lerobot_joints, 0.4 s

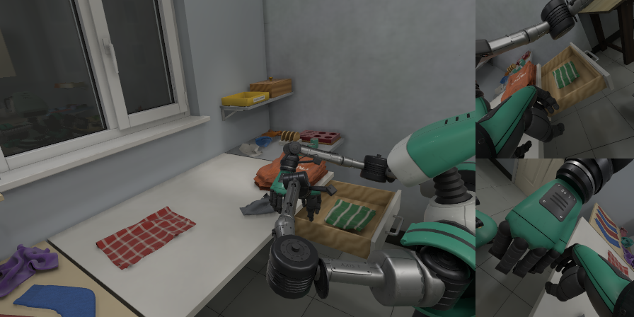R joints 108 13 -65 63 100 -90 -51, 607 32 879, 5 -10 -99, -21 97 -11, 28, tips 15 25 124, 21 68 125, 4 69 125, -13 69 122, -27 70 109. L joints 124 48 -91 111 113 -54 -18, 508 16 879, 3 -10 -99, -21 97 -10, 29, tips 15 -25 125, 21 -69 125, 4 -69 126, -13 -69 121, -27 -71 110. Torso joints 87. Base. Camera 48 811 1442, 67 -66 -35, -72 -69 -9
{"right_j1.pos": 108.1, "right_j2.pos": 12.5, "right_j3.pos": -64.8, "right_j4.pos": 63.2, "right_j5.pos": 99.8, "right_j6.pos": -90.1, "right_j7.pos": -51.0, "right_grip.pos": 30, "right_thumb_x.pos": 15.0, "right_thumb_y.pos": 24.9, "right_thumb_z.pos": 124.4, "right_index_x.pos": 20.9, "right_index_y.pos": 68.0, "right_index_z.pos": 125.3, "right_middle_x.pos": 4.0, "right_middle_y.pos": 68.7, "right_middle_z.pos": 125.3, "right_ring_x.pos": -12.6, "right_ring_y.pos": 68.9, "right_ring_z.pos": 121.8, "right_little_x.pos": -27.2, "right_little_y.pos": 70.5, "right_little_z.pos": 109.5, "left_j1.pos": 124.0, "left_j2.pos": 47.6, "left_j3.pos": -90.8, "left_j4.pos": 110.7, "left_j5.pos": 113.1, "left_j6.pos": -53.8, "left_j7.pos": -17.7, "left_grip.pos": 30, "left_thumb_x.pos": 14.7, "left_thumb_y.pos": -25.0, "left_thumb_z.pos": 124.7, "left_index_x.pos": 20.9, "left_index_y.pos": -68.8, "left_index_z.pos": 125.3, "left_middle_x.pos": 4.3, "left_middle_y.pos": -68.8, "left_middle_z.pos": 125.6, "left_ring_x.pos": -12.6, "left_ring_y.pos": -68.8, "left_ring_z.pos": 121.4, "left_little_x.pos": -27.5, "left_little_y.pos": -71.3, "left_little_z.pos": 109.5, "t1.pos": 86.6, "forward.pos": 0.0, "left.pos": 0.0, "turn_left.pos": 0.0}

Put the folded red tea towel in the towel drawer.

{"right_j1.pos": 108.0, "right_j2.pos": 13.0, "right_j3.pos": -64.7, "right_j4.pos": 63.6, "right_j5.pos": 99.9, "right_j6.pos": -90.1, "right_j7.pos": -51.1, "right_grip.pos": 29, "right_thumb_x.pos": 14.9, "right_thumb_y.pos": 25.0, "right_thumb_z.pos": 124.3, "right_index_x.pos": 21.0, "right_index_y.pos": 67.8, "right_index_z.pos": 125.3, "right_middle_x.pos": 4.0, "right_middle_y.pos": 69.4, "right_middle_z.pos": 125.3, "right_ring_x.pos": -12.6, "right_ring_y.pos": 69.1, "right_ring_z.pos": 121.8, "right_little_x.pos": -27.4, "right_little_y.pos": 70.2, "right_little_z.pos": 109.2, "left_j1.pos": 124.2, "left_j2.pos": 47.0, "left_j3.pos": -90.9, "left_j4.pos": 110.5, "left_j5.pos": 112.9, "left_j6.pos": -53.9, "left_j7.pos": -17.3, "left_grip.pos": 30, "left_thumb_x.pos": 14.8, "left_thumb_y.pos": -25.0, "left_thumb_z.pos": 124.3, "left_index_x.pos": 20.8, "left_index_y.pos": -69.0, "left_index_z.pos": 125.2, "left_middle_x.pos": 4.4, "left_middle_y.pos": -68.4, "left_middle_z.pos": 125.4, "left_ring_x.pos": -12.6, "left_ring_y.pos": -68.9, "left_ring_z.pos": 121.3, "left_little_x.pos": -27.3, "left_little_y.pos": -70.6, "left_little_z.pos": 109.6, "t1.pos": 86.6, "forward.pos": 4.5, "left.pos": 56.4, "turn_left.pos": 1.8}
